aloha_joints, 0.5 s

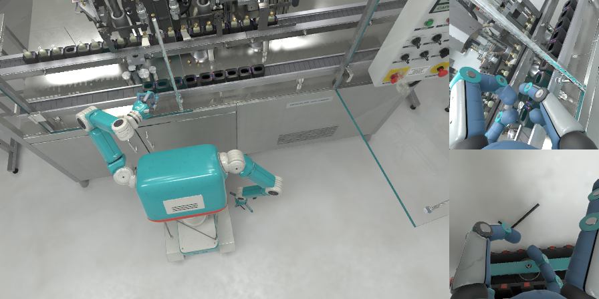R joints -2 45 -60 96 -5 -45 -56, 61 -309 91, 0 1 -100, -62 79 1, 17, tips 0 -15 111, 97 0 108, 0 15 111, -94 0 110. L joints 157 51 -32 111 -99 97 -29, 323 23 1111, 75 -63 -18, -65 -75 -10, 6, tips 0 0 123, 19 0 91, 0 -20 91, -19 0 91. Torso joints 38. Camera -507 -191 2317, 40 -3 -92, -16 -99 -4
[2.734, 0.891, -0.560, 1.930, -1.734, 1.688, -0.508, 0.05, 0.000, 0.000, 0.123, 0.019, 0.000, 0.091, 0.000, -0.020, 0.091, -0.019, 0.000, 0.091, -0.031, 0.787, -1.050, 1.668, -0.090, -0.779, -0.973, 0.13, 0.000, -0.015, 0.111, 0.097, 0.000, 0.108, 0.000, 0.015, 0.111, -0.094, 0.000, 0.110, 0.038]

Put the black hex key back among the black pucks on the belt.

[2.733, 0.891, -0.560, 1.931, -1.734, 1.687, -0.507, 0.05, 0.000, 0.000, 0.123, 0.020, 0.000, 0.091, 0.000, -0.020, 0.091, -0.020, 0.000, 0.091, 0.057, 0.649, -1.066, 1.416, -0.073, -0.684, -0.979, 0.14, 0.000, -0.015, 0.111, 0.097, 0.000, 0.108, 0.000, 0.016, 0.111, -0.097, 0.000, 0.108, 0.038]
